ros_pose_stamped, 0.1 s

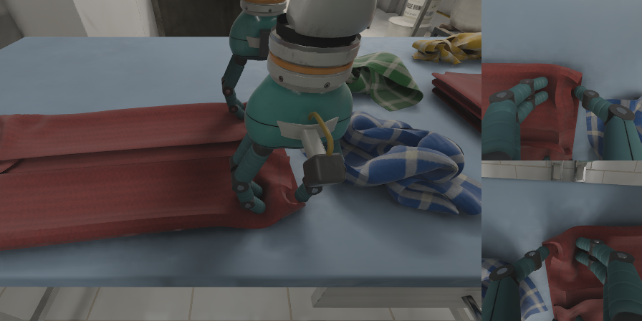R 362 -49 821, 0 1 -100, -9 100 1, 38, tips 0 -27 145, 12 28 147, -12 28 147. L 553 -29 821, 0 1 -100, 8 -100 -1, 37, tips 0 27 145, 12 -28 147, -12 -28 147. Base. Head 0 45. Camera 189 0 1047, 71 0 -70, 0 -100 0
right_pose: {position: {x: 0.3622, y: -0.0485, z: 0.8208}, orientation: {x: -0.047, y: 0.999, z: 0.004, w: 0.002}}
right_gripper: {position: 0.0376}
right_thumb: {thumb_x: 0.0000, thumb_y: -0.0267, thumb_z: 0.1453}
right_index: {index_x: 0.0115, index_y: 0.0280, index_z: 0.1471}
right_middle: {middle_x: -0.0115, middle_y: 0.0279, middle_z: 0.1472}
left_pose: {position: {x: 0.5534, y: -0.0287, z: 0.8206}, orientation: {x: -0.999, y: -0.042, z: -0.001, w: 0.005}}
left_gripper: {position: 0.0375}
left_thumb: {thumb_x: 0.0000, thumb_y: 0.0268, thumb_z: 0.1451}
left_index: {index_x: 0.0115, index_y: -0.0279, index_z: 0.1471}
left_middle: {middle_x: -0.0115, middle_y: -0.0277, middle_z: 0.1472}
base: {forward: 0.0000, left: 0.0000, turn_left: 0.000}
head: {pan: -0.002, tilt: 0.780}

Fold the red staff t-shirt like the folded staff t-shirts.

right_pose: {position: {x: 0.3624, y: -0.0482, z: 0.8197}, orientation: {x: -0.047, y: 0.999, z: 0.003, w: 0.002}}
right_gripper: {position: 0.0334}
right_thumb: {thumb_x: 0.0000, thumb_y: -0.0247, thumb_z: 0.1453}
right_index: {index_x: 0.0115, index_y: 0.0239, index_z: 0.1471}
right_middle: {middle_x: -0.0115, middle_y: 0.0248, middle_z: 0.1471}
left_pose: {position: {x: 0.5536, y: -0.0276, z: 0.8187}, orientation: {x: -0.999, y: -0.043, z: 0.000, w: 0.004}}
left_gripper: {position: 0.0341}
left_thumb: {thumb_x: 0.0000, thumb_y: 0.0248, thumb_z: 0.1451}
left_index: {index_x: 0.0115, index_y: -0.0248, index_z: 0.1466}
left_middle: {middle_x: -0.0115, middle_y: -0.0244, middle_z: 0.1470}
base: {forward: 0.0000, left: 0.0002, turn_left: 0.000}
